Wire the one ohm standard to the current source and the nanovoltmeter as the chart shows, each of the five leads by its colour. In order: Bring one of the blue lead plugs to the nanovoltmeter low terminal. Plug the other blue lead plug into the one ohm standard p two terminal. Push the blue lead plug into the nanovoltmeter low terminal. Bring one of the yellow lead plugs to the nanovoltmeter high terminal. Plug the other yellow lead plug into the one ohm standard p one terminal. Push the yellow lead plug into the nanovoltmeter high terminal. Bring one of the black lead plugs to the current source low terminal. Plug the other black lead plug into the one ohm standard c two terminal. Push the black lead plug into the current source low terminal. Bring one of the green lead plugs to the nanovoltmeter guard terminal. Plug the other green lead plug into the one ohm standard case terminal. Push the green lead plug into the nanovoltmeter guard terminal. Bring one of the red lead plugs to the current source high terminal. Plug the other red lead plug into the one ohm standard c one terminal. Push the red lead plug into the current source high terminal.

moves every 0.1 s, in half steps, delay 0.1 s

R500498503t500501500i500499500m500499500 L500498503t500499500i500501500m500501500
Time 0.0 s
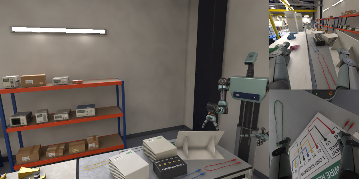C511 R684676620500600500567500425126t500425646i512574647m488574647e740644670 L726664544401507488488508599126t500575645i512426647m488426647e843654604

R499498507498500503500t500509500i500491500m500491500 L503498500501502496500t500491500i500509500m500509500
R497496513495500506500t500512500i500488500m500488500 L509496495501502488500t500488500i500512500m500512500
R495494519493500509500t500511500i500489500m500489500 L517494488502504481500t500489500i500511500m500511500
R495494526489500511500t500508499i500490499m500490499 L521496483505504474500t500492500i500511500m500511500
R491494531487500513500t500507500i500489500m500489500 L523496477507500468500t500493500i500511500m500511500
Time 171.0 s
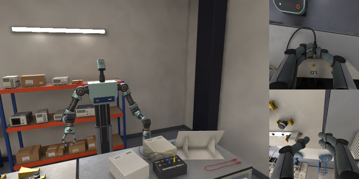C511 R357676562501591459595512529024t500479645i512520646m488520646e318650650 L528721639499600501592500539005t500513645i512490646m488491646e499655712

L500498500
hold
hold
hold
L504498493
L509498484
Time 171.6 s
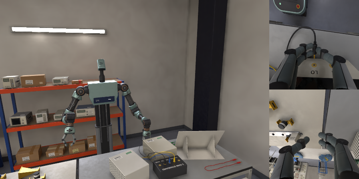C511 R357676562501591459595512529024t500479645i512520646m488520646e318650650 L528721638499600501592500539005t500513645i512490646m488491646e499655712

L509498482501502498500
L507496483
L505498489
L505498491
L504498493
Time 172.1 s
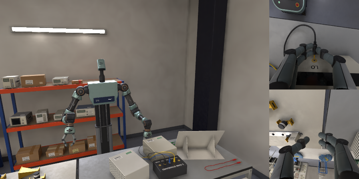C511 R357676562501591459595512529024t500479645i512520646m488520646e318650650 L530721634500600501592500538005t500513645i512490646m488491646e499655706

L504498493
L504498493
L503498495
L501498498
hold
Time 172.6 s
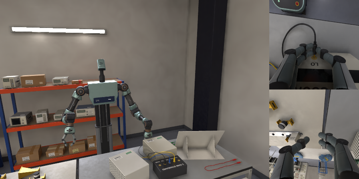C511 R357676562501591459595512529024t500479645i512520646m488520646e318650650 L531721631500600501592500538005t500513645i512490646m488491646e499655703

hold
L501500498
L503500495
L505500491496500499500
L505500491494500498500
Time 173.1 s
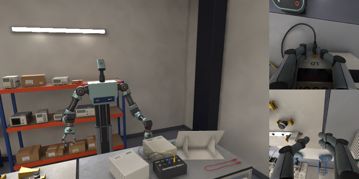C511 R357676562501591459595512529024t500479645i512520646m488520646e318650650 L531721631500600501592500538005t500513645i512490646m488491646e499655703

L505498491494500498500
L504498493
hold
hold
L499498502500500500500
